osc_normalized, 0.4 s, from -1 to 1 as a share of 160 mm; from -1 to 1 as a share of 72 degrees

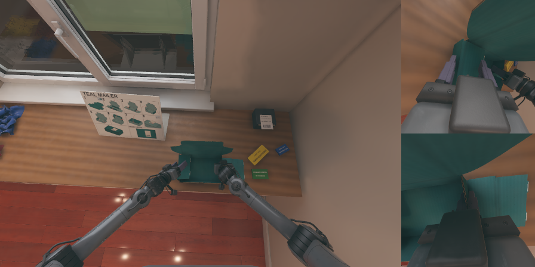R 398 -121 760, 41 1 -91, 1 -100 0, 7. L 387 111 819, 61 -45 -65, -1 -83 56, 55. Base. Head 0 69. Camera 216 0 1723, 36 0 -93, 0 -100 0

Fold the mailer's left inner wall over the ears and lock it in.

[0.000, 0.000, 0.000, 0.000, 0.000, 0.000, 0.99, 0.012, -0.036, -0.019, 0.043, 0.001, -0.010, -0.06, 0.000, 0.000, 0.000, 0.000, 0.000]
